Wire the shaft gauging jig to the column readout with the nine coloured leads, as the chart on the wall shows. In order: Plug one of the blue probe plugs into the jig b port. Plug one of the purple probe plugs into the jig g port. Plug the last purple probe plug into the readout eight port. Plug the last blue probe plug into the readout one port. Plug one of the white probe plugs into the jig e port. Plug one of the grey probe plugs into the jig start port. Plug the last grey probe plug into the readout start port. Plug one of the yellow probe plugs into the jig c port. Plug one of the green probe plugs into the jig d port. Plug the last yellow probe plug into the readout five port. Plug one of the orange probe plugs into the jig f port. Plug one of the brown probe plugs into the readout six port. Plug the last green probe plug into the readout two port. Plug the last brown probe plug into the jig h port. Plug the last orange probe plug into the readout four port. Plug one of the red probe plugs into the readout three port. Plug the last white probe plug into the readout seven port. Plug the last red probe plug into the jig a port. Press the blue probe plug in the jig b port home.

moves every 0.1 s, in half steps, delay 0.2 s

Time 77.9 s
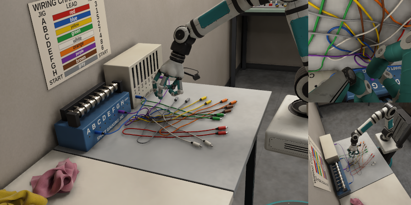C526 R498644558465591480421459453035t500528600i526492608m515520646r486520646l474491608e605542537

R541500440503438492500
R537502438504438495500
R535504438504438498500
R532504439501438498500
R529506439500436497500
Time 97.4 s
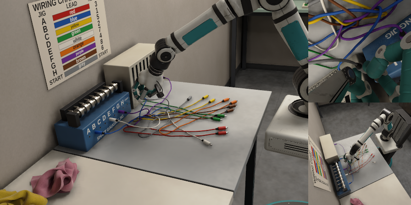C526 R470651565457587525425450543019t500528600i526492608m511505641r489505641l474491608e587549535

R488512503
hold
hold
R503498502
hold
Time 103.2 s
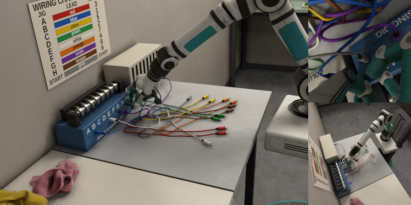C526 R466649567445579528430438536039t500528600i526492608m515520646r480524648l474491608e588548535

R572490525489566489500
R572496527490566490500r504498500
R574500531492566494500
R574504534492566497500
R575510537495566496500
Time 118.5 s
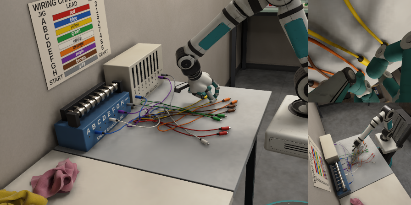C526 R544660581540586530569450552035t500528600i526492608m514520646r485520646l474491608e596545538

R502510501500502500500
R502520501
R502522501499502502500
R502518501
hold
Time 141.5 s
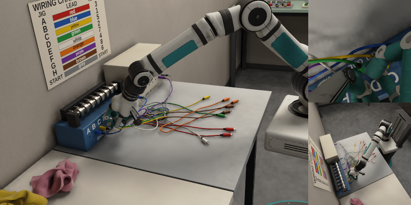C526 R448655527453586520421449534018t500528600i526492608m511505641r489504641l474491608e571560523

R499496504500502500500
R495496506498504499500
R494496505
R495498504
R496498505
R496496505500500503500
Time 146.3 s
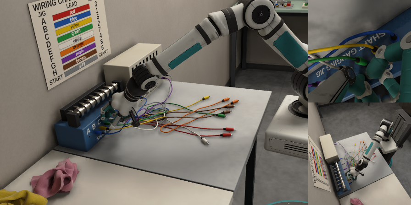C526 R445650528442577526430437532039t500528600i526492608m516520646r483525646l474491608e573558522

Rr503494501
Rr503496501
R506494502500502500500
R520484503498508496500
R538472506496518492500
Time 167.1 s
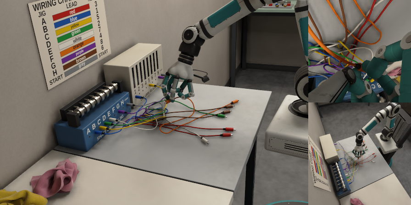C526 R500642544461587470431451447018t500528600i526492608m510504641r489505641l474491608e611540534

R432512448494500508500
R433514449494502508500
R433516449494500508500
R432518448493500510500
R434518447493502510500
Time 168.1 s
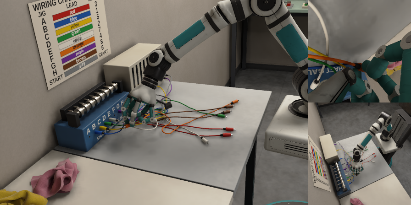C526 R461651516451577459441436450018t500528600i526492608m511504640r489505641l474491608e580553533

R519492495510512487500
R531488499515524481500
R538490504515534477500
R538492509514540475500
R536492515514544475500
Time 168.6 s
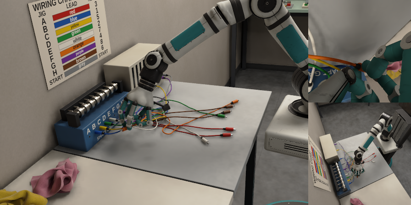C526 R464650514455585471429447454018t500528600i526492608m511504640r489505641l474491608e584551529

R529492522510548480500
R521494529505552484500
R512498537501552488500
R501500541502552494500
R490502546502552501500
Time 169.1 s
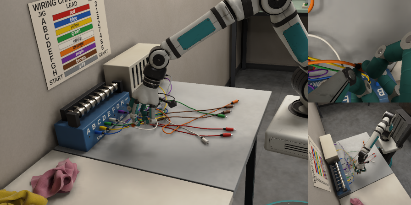C526 R471649520465594495407465488018t500528600i526492608m511504640r489505641l474491608e586549526

R482504547502550507500
R472506549503548512500
R462508549505544516500
R458512546505534516500
R457514540506524515500
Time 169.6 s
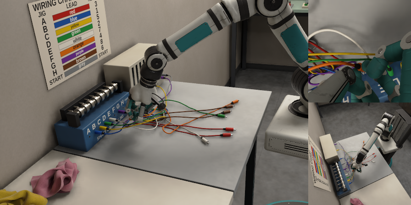C526 R467650532463592511412462527018t500528600i526492608m511503640r489505641l474491608e583551527

R465514529506514512500
R477510517504504511500
R488504509
R498502503
R502498501502500501500
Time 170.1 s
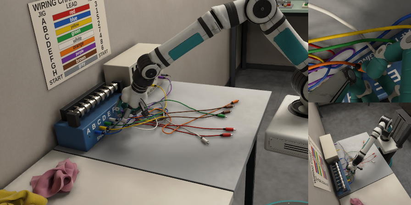C526 R456655542456586523424450541018t500528600i526492608m511503640r489505641l474491608e576556528

hold
hold
R498498503502502504500
R492498504504506508500
R493498502502504507500
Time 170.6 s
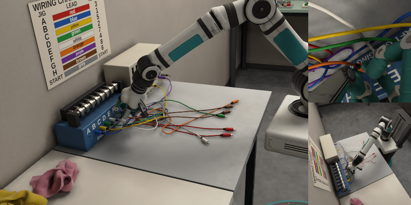C526 R455655542455586524424449540018t500528600i526492608m511503640r489505641l474491608e576556527

R496498502
R496498505
R494496505500500503500
R492496507496498509500
R491494508489498517500
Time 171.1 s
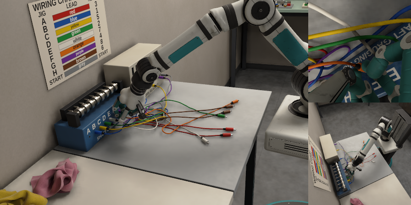C526 R453655543452584527427445541018t500528600i526492608m511503640r489505641l474491608e574557527

R487494510487500523500
R487496510489500524500
R488498506504500511500
R488496503524500498500
R487498500534500491500
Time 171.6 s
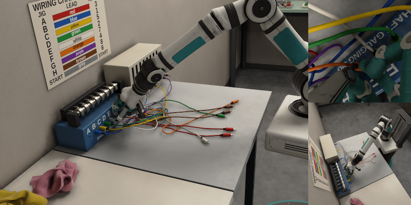C526 R451655545440577521436438545017t500528600i526492608m510497636r488499637l474491608e576555529

R489496501536500490500
R490496503532500491500
R489496504524500495500
R490496507503500502500
R491496508486500509500
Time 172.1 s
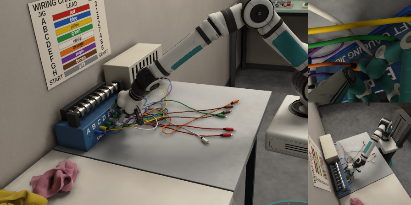C526 R449655545447573542430434527018t500528600i526492608m510495635r488497636l474491608e571559524

R493496510479500511500
R491496508480500510500
R492496507487498507500
R496496505
R508498499
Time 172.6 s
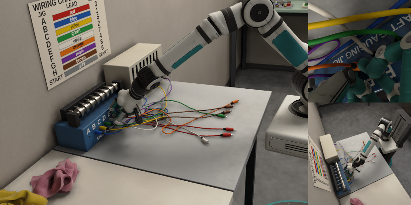C526 R448654545442574533434433535018t500528600i526492608m510494634r488496635l474491608e574557527

R519498492
R518498493m482502493r518503495
Rm482497490r518498491
Rm482494488r518496490
hold
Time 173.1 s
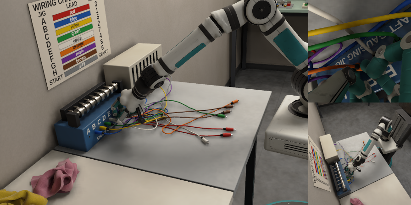C526 R450654544441574532435433535017t500528600i526492608m510501639r488502640l474491608e575556527

Rm499503500r500504500
Rm504507500r496507500
Rm503508500r497508500
Rm503508500r497508500
Rm504510503r496511503
Rm504512506r497511505
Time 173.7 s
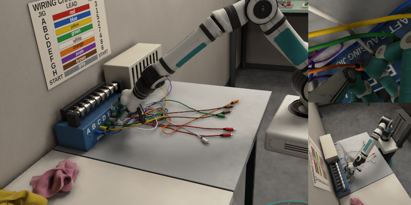C526 R451654544441574532435433535023t500528600i526492608m513507639r486509639l474491608e576556526

Rm501508505r500506505
Rm499505504r502502503
Rm498503503r502501503
Rm496502503
Rm495502502
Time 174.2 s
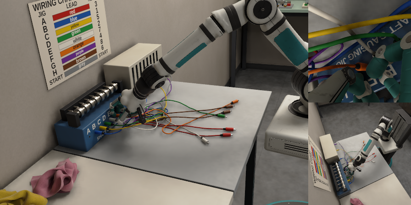C526 R451654544441574532435433535034t500528600i526492608m515518645r485519645l474491608e576556526

Rm496504503
Rm499505502
R504496501500502500500m503506502
R520480497498506496500m506506500
R539462492496512492500m507505499
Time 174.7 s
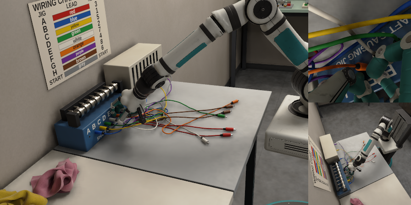C526 R451654544441574532435433535034t500528600i526492608m512519647r485520647l474491608e576556526

R567458488493528490500m504500498
R588466487491546488500m500497499
R596476490491556488500m498497500r501500500
R598484494490558490500m497497500
R598490500490558493500
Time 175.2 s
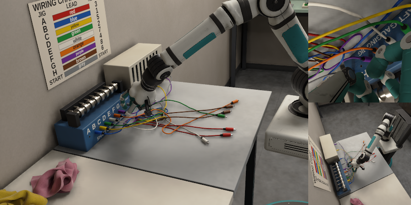C526 R469646541459581543444441559037t500528600i526492608m516521646r485520647l474491608e586549524

R596492503492558494500
R595494507492560494500
R596498510491562496500
R595500514492562497500
R594502519492560497500
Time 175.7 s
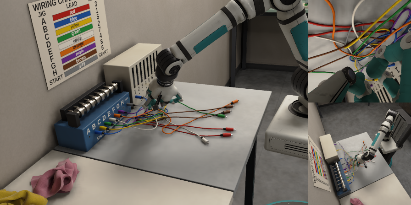C526 R496644542489586550482449584035t500528600i526492608m514520646r486520647l474491608e594546523

R593502520494560498500
R590504524496562499500
R588506527497562500500
R587506531497562500500
R584508532497564500500
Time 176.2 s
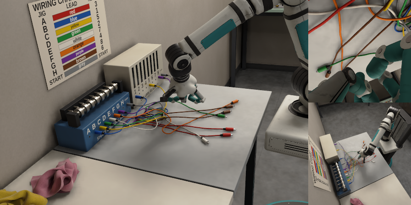C526 R521646548515589544531454583035t500528600i526492608m514520646r486520647l474491608e601543526

R582510535498564499500
R578512537500562497500
R575514540501562498500
R568518542502562497500
R563522546501562496500
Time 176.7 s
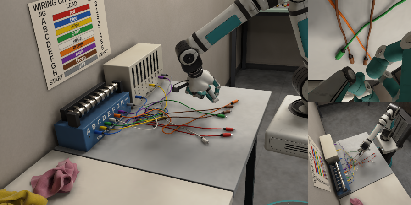C526 R543649557537589527572454552035t500528600i526492608m514520646r486520647l474491608e607541530

R553528546501556496500
R542534540502548497500
R527538528502528497500
R513536515501508496500
R507522508
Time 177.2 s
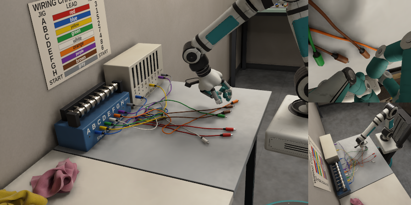C526 R556658566548587508586451514035t500528600i526492608m514520646r486520647l474491608e603542536

R503506502
hold
hold
R503508500502502501500
R503520500
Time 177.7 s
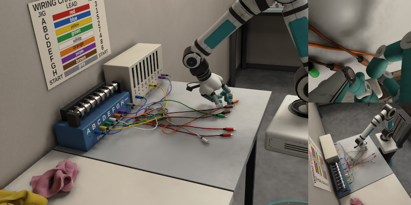C526 R556661567549587508585450514035t500528600i526492608m514520646r486520647l474491608e601543537

R503522500500502500500
R503518500
hold
hold
hold
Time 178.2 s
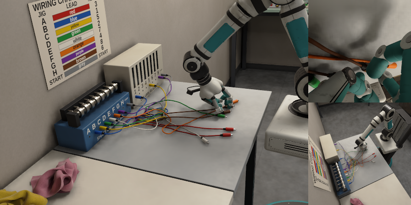C526 R556665567550587507586450513035t500528600i526492608m514520646r486520647l474491608e598544538

Rm496495500r503495500
R503500502m494492499r506491498
Rm490487491r510486492
Rm490487491r510487491
Rm489487491r511488491
Rm486491490r514491490
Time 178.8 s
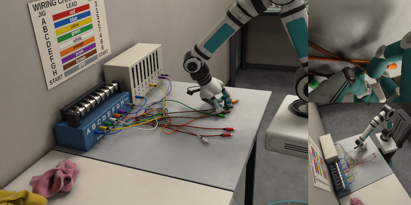C526 R556665567549587508586450513024t500528600i526492608m511512644r489512644l474491608e599544538

Rm483493489r517493489
Rm483495490r518496490
Rm484497492
Rr518498492
hold
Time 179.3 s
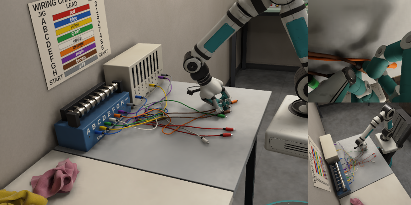C526 R556665567549587508586450513019t500528600i526492608m511505641r489505641l474491608e599544538

hold
R512492501501494498500
R522484501501490498500
R536478502501484496500
R545478504500478493500
R548480504502476491500
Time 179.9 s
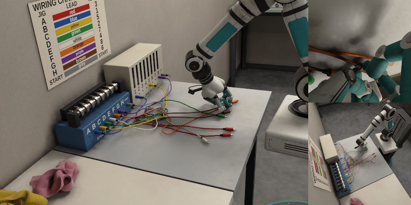C526 R560663567550586512584448519019t500528600i526492608m511505641r489505641l474491608e603543536

R545480504502478494500
R526466505500484500500
R505448506498488506500
R486436512493478512500
R472432517491462516500
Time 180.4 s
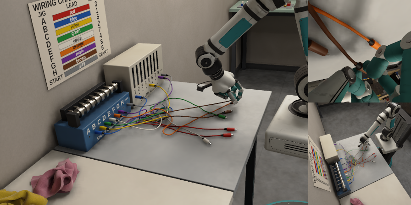C526 R568656568550584521578446532018t500528600i526492608m511505641r489505641l474491608e612540533

R466438522489452517500
R459448527489448514500
R454458530489446511500
R453466532490446510500
R450472535490446507500
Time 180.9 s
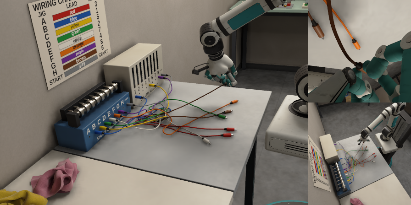C526 R557639575525593528562462569018t500528600i526492608m511505641r489505641l474491608e628539528

R449476537491446506500
R447482540492446504500
R447486540493446502500
R446490542496444502500
R444494543499444502500
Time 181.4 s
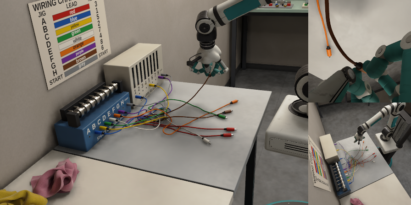C526 R544634584508596528526471592018t500528600i526492608m511505641r489505641l474491608e627539528

R443500545499446502500
R445504546502446501500
R445508546503446502500
R445512546505446504500
R445518546506446505500
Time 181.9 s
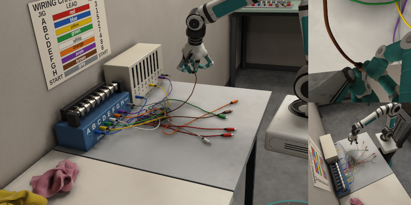C526 R526634597492596527472472592018t500528600i526492608m511505641r489505641l474491608e615540535

R445522546508446506500
R445526546510448507500
R445530546508448509500
R446536544509450512500
R448542546510452513500
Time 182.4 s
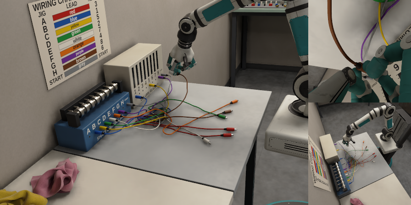C526 R509641610474593525433464565018t500528600i526492608m511505641r489505641l474491608e604543543

R448544541509462514500
R453544535507472513500
R463538525506484512500
R475526516504496511500
R490512507
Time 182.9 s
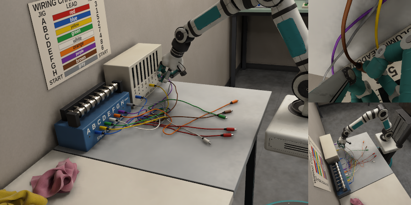C526 R495653620458588521421453539018t500528600i526492608m511505641r489505641l474491608e594549553

hold
R501498498
hold
hold
hold
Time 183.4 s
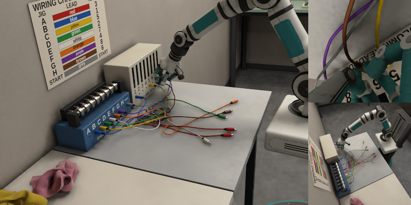C526 R493654621455587522422450539018t500528600i526492608m511505641r489505641l474491608e593550554

R499498502502492504500
R495500504504488505500
R495500506502492504500
R495498504
R495498504
R495498504499500502500
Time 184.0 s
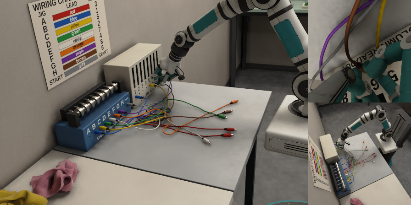C526 R492655622452585521422448533018t500528600i526492608m511505641r489505641l474491608e593551555

R492496504494500508500
R490496507489502517500
R487496510486504525500
R486496512489502524500
R487496510506502512500
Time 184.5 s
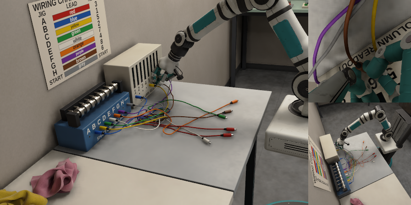C526 R490655623445582516426444537017t500528600i526492608m512503639r490502639l474491608e592552558

R490496507524502498500
R490496503529500492500
R490496503529500492500
R490496503526500492500
R490496503522500494500
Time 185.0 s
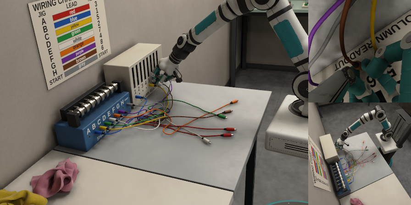C526 R488655624442578524429438532017t500528600i526492608m512499637r490498637l474491608e592551556

R491496506520500497500
R491496506
R494496505498500503500
R494496505490500507500
R492496507486500509500
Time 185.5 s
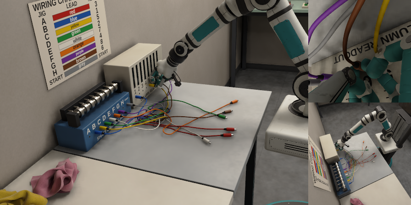C526 R487654624446576537425437521017t500528600i526492608m512499637r490498637l474491608e591551553

R491496508483500509500
R491496508483500509500
R490496507490500507500
R495498504
R508498496
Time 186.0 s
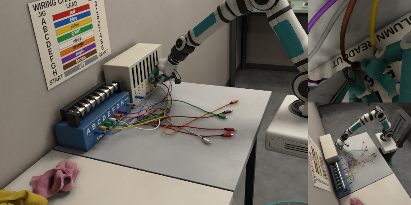C526 R487654624441577526429436530017t500528600i526492608m512497636r490497636l474491608e591552556

R519498492
R515498494
hold
hold
Rm487499495r515500494
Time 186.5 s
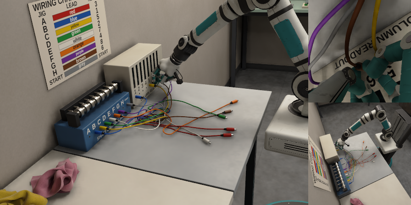C526 R488655623441576526430435530018t500528600i526492608m512504640r489503640l474491608e593550555

Rm504507500r496507500
Rm503508500r497508500
R503496500m502508500r498508500
Rm503508499r497508500
Rm504510504r495511504
Rm502507505r497508505
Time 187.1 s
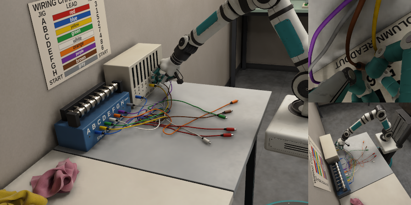C526 R489654623441576526430435530025t500528600i526492608m514511640r487511640l474491608e593550555

Rm498503504r500504504
Rm499501503r503503503
Rm498501503r505504503
Rm500501502r506505503
Rm500501501r504507503
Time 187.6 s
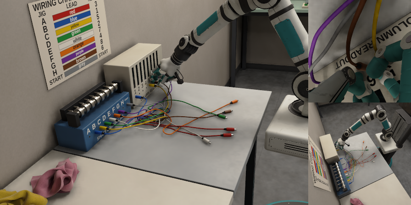C526 R489654623441576526430435530033t500528600i526492608m515519645r486516644l474491608e594550555

Rm500501500r500510504
R500496500m500502500r495511504
R504488498m500501500r492511503
R507480498r492507500
R507482500m500499500r492504499
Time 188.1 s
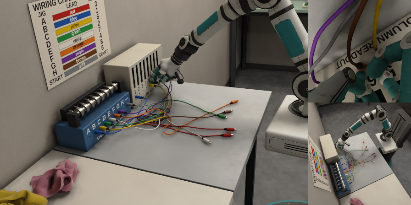C526 R489654623441576526430435531035t500528600i526492608m515520646r487520647l474491608e594550554

R504492501r492502498
Rr496498498
Rr501496498
R511484496498496496500r507494499
R521466489496490489500r507497501
